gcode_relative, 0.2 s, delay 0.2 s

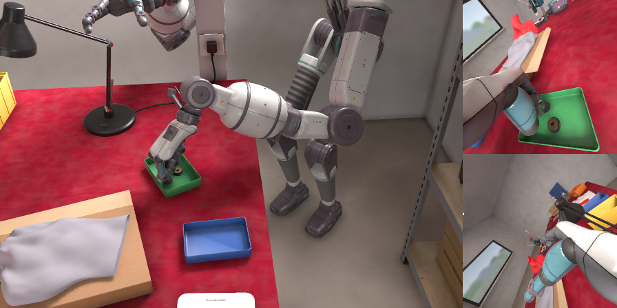R 759 -148 417, 75 66 -10, 66 -75 -1, 119, tips 21 -14 152, 30 130 154, 6 130 154. L 803 47 32, 1 0 -100, -100 -7 -1, 0, tips 30 -53 100, 26 -59 153, 8 -54 93. Camera 1470 921 984, -56 -53 -63, -67 74 -3

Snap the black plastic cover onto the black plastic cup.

T2 G91 G1 X0.1 Y0.1 Z0.9
